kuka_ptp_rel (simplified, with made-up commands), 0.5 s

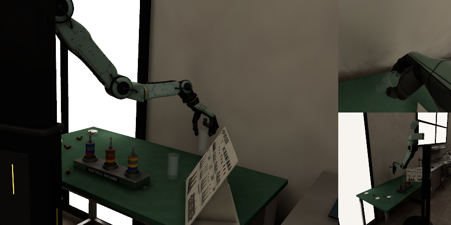R joints 41 35 58 -17 -60 28, 608 -505 158, 0 -1 -100, 43 -91 0, 47, tips 19 21 149, 32 87 150, 8 88 150, -14 52 67. Torso joints 821. Base. Camera -1138 -816 660, 94 27 -23, 29 -96 5

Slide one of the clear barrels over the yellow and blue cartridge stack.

PTP_REL {A1 -0.13, A2 -8.52, A3 24.44, A4 3.79, A5 -14.64, A6 -8.00}
GRIP(31.8)
